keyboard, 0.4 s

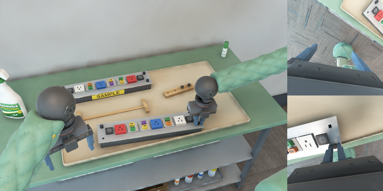R 245 942 793, 0 100 1, 98 0 20, 14. L -199 691 458, 0 100 0, 83 0 55, 110. Camera 1004, 1 70 71, 100 -1 0

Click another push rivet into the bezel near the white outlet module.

R> r8 x14
